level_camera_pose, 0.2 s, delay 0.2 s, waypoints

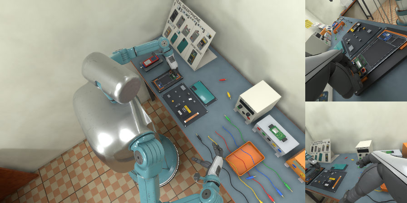R 66 998 214, -43 57 70, 85 0 53, 96, tips 15 -12 123, 21 106 124, 4 106 125. L -68 1213 820, 1 100 0, -53 0 85, 0, tips 17 -39 104, 19 -55 105, 7 -44 70. Base. Camera 1224, -16 88 44, 98 17 0
R517750304457557570585500553096t500500500i500500500m500500500 L483803455501600500447500585000t500500500i500500500m500500500 B500500500

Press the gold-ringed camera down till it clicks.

R517749304 L483799455501600500448500585000t500499501i500500502 B501500500
